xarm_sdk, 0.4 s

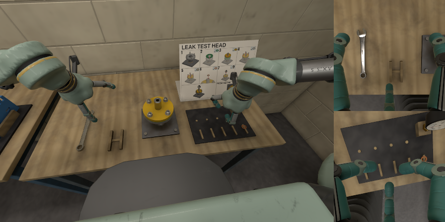R 398 -301 963, 28 -12 -95, -64 -77 -9, 41, tips 0 -32 135, 23 13 133, -23 13 132. L 478 214 1030, 48 0 -88, 43 -87 23, 142, tips 0 82 147, 71 -41 147, -71 -41 147. Base. Head -8 52. Camera 100 -11 1387, 61 -9 -79, -14 -99 0
right.set_servo_cartesian([398.2, -301.0, 963.1, -174.5, -16.9, -41.3])
right.set_gripper_position(246)
right.move_thumb(0.0, -32.5, 135.4)
right.move_index(22.8, 13.4, 132.7)
right.move_middle(-23.2, 13.3, 132.5)
left.set_servo_cartesian([478.0, 214.3, 1030.0, 165.1, -24.5, 32.6])
left.set_gripper_position(850)
left.move_thumb(0.0, 81.8, 146.8)
left.move_index(70.6, -41.0, 146.6)
left.move_middle(-71.1, -40.9, 146.7)
base.move(0.0, 0.0, 0.0)
head.move(-8.2, 51.6)

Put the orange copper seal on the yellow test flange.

right.set_servo_cartesian([383.1, -384.6, 917.4, -169.9, -22.0, -54.6])
right.set_gripper_position(178)
right.move_thumb(0.0, -31.0, 134.8)
right.move_index(16.2, 8.9, 130.4)
right.move_middle(-15.9, 9.1, 130.2)
left.set_servo_cartesian([478.0, 214.2, 1030.0, 165.0, -24.5, 32.7])
left.set_gripper_position(848)
left.move_thumb(0.0, 81.6, 147.3)
left.move_index(70.5, -40.9, 146.6)
left.move_middle(-70.4, -41.2, 146.4)
